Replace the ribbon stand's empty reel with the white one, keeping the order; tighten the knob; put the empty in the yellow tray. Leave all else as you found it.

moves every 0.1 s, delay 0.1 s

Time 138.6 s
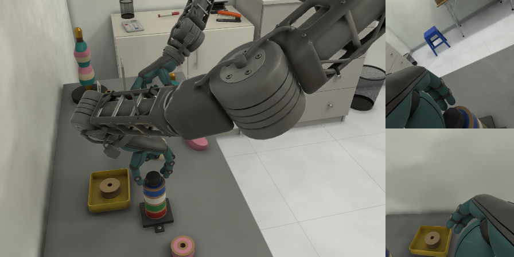C536 R472630451506577436400500491068t515505625i524588625m506588625r490540566e518560565 L477647399500600499420500440046t515484624i524423625m506423625r490460564e523561346

L501500501501442501500
L501500501501443501500e539501462
L501500501501446501500
L500499501501452501500
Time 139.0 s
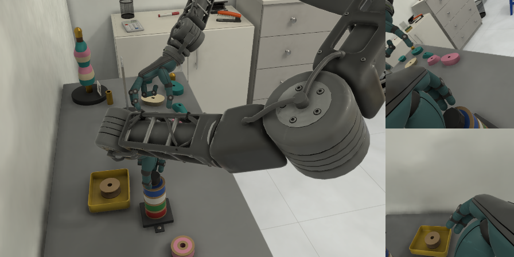C536 R473630452506577436400500491068t515505625i524588625m506588625r490540566e518560565 L477647399500600499487499401045t515483624i524423625m506423625r490460566e538563330

L501499502501458500500e526502484
L502500502501462500500
L501500502501463500500
L500500501501463501500
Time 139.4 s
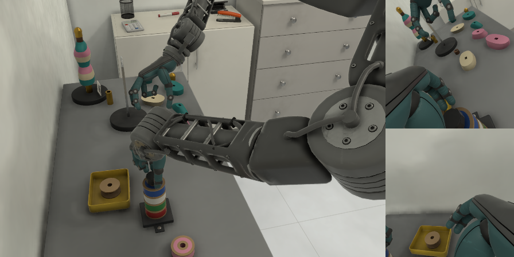C536 R472630452506577436400500491068t515505625i524588625m506588625r490540566e518560565 L477647400501600499546499411045t515483624i524423625m506423625r490460566e548563323

L500500501501461500500
L500500501500457500500
L499500500500451500500
L498500499500446501500
